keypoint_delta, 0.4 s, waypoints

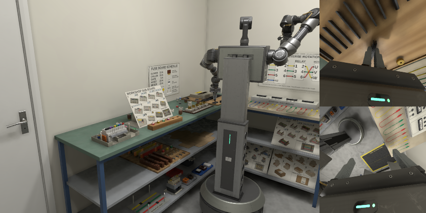R 1074 104 2122, 0 100 0, 85 0 53, 110. L 604 602 2624, 0 100 0, 100 0 2, 9. Base. Camera 635, 0 25 97, 100 1 0

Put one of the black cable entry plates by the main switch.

R500500500 L491392494492500503509500501 B500500500
